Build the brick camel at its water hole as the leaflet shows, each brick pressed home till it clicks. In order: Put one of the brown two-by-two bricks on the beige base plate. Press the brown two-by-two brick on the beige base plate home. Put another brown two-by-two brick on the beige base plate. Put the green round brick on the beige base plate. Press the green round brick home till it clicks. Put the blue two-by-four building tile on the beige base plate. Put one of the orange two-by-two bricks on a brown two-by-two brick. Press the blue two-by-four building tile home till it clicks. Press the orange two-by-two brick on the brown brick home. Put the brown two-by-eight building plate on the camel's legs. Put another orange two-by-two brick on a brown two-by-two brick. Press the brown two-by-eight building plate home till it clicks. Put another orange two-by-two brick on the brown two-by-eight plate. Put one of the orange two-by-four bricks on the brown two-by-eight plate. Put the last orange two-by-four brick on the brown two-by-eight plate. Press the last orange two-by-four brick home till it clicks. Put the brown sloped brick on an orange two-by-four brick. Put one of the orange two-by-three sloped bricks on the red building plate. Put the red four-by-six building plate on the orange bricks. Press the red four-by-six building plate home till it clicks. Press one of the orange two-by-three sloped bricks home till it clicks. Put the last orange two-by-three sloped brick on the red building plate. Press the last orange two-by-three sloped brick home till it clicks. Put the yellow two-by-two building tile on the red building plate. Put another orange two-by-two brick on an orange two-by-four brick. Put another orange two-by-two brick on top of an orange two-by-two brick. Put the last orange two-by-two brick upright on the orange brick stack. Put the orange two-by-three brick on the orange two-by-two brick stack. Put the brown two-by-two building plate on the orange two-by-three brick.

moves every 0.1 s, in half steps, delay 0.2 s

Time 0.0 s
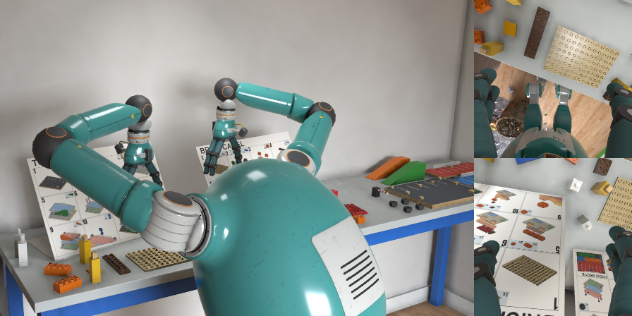C514 R494623705500600501440500420126t500425646i512574647m488574647e567584708 L439629642501600499560500580126t500575645i512426647m488426647e403581578

hold
R500496500 L500496500
R500484500e499492502 L500484500e500500503
R501470498e499480502 L501470498e499492504
R501460498502500501500e499470502 L500460500502500501500e503478503
R500450500e497466500 L500450500e506470502
R500450500e494468500 L500450500e506470502
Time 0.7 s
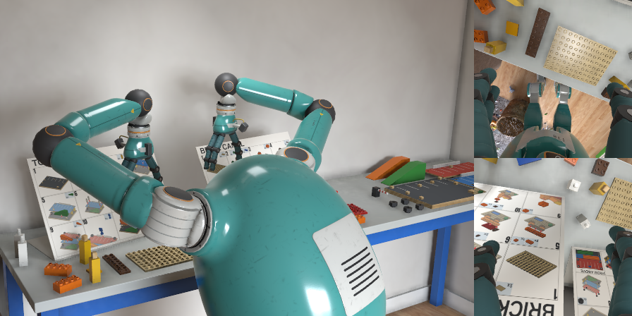C514 R495615704499600501440500420126t500425646i512574647m488574647e567580708 L439621642500600500560500580126t500575645i512426647m488426647e403579578

R500458500e497468500 L500458500e506470500
R500462500e500466500 L500462500e506468500
R500460500e501462498 L501460498e507462498
R501458498e503460497 L501458498502500501500e508458497
R501462498502500501500e503462497 L500462500e508462497
